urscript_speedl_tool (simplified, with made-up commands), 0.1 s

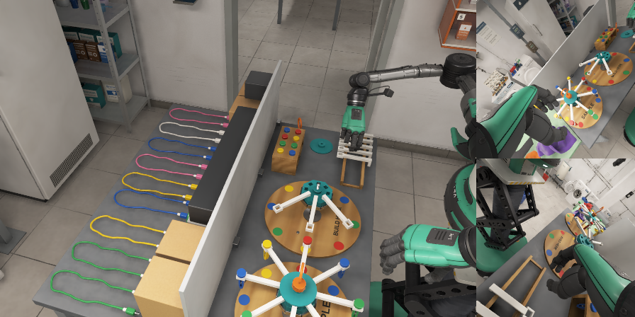R 397 887 1013, -1 100 -1, -16 -1 -99, 20, tips 15 29 124, 23 64 126, 6 65 125, -10 41 66, -21 39 60. L 304 606 362, 0 100 0, 79 0 -61, 46, tips 15 -16 125, 21 -77 126, 4 -77 125, -12 -78 122, -28 -80 109. Base. Camera 1023, 0 68 73, 100 1 0

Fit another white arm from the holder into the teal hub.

right: speedl(in_tool([0.093, -0.148, 0.146, 0.02, -0.03, 0.28]), a=5)
right: rq_move(201)
right: set_thumb([0.000, 0.000, 0.000])
right: set_index([0.000, 0.000, 0.000])
right: set_middle([0.000, 0.000, 0.000])
right: set_ring([0.000, 0.000, 0.000])
right: set_little([0.000, 0.000, 0.000])
left: speedl(in_tool([0.000, 0.000, 0.000, 0.00, 0.00, 0.00]), a=5)
left: rq_move(132)
left: set_thumb([0.000, 0.000, 0.000])
left: set_index([0.000, 0.000, 0.000])
left: set_middle([0.000, 0.000, 0.000])
left: set_ring([0.000, 0.000, 0.000])
left: set_little([0.000, 0.000, 0.000])
set_base([0.000, 0.000, 0.00])
